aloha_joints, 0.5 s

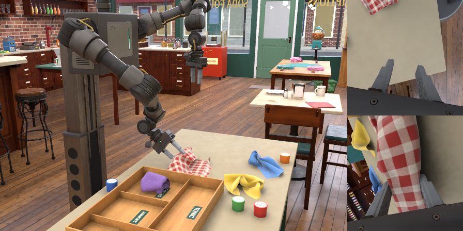R joints 58 -3 -131 87 -55 -82 95, 452 -48 52, 79 0 -61, -61 -1 -79, 48. L joints 117 28 -122 124 -62 10 -118, 442 207 365, -1 0 -100, -87 49 1, 40. Torso joints 924. Base. Camera 1024 -1427 657, -38 88 -26, 92 40 0
[2.040, 0.484, -2.122, 2.157, -1.086, 0.183, -2.056, 0.36, 1.010, -0.052, -2.283, 1.523, -0.956, -1.439, 1.663, 0.44, 0.924, 0.000, 0.000, 0.000]

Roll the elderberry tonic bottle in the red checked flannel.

[2.040, 0.484, -2.122, 2.159, -1.086, 0.182, -2.055, 0.36, 0.995, -0.056, -2.295, 1.513, -0.949, -1.480, 1.668, 0.32, 0.924, 0.000, 0.000, 0.000]
